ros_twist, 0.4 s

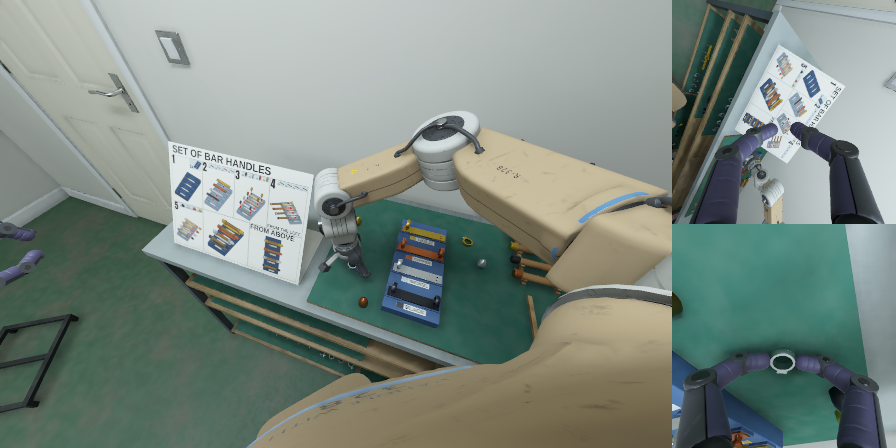R 399 -237 810, 5 -22 -97, 97 26 -1, 25, tips 0 -22 129, 0 19 129. L 462 273 1130, 55 -51 -67, 77 0 64, 14, tips 0 16 146, 0 -15 147. Base. Head -26 49. Camera 89 -32 1411, 59 -29 -75, -44 -90 0

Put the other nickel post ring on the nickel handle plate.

right_twist: {linear: {x: -0.003, y: -0.001, z: 0.046}, angular: {x: 0.01, y: -0.03, z: 0.00}}
right_gripper: {position: 0.010}
right_thumb: {thumb_x: 0.000, thumb_y: -0.004, thumb_z: 0.004}
right_index: {index_x: 0.000, index_y: 0.009, index_z: 0.006}
left_twist: {linear: {x: 0.000, y: 0.000, z: 0.000}, angular: {x: 0.00, y: 0.00, z: 0.00}}
left_gripper: {position: 0.014}
left_thumb: {thumb_x: 0.000, thumb_y: 0.000, thumb_z: 0.000}
left_index: {index_x: 0.000, index_y: 0.000, index_z: 0.000}
cmd_vel: {linear: {x: 0.000, y: 0.000}, angular: {z: 0.000}}
head: {pan: 0.00, tilt: 0.00}
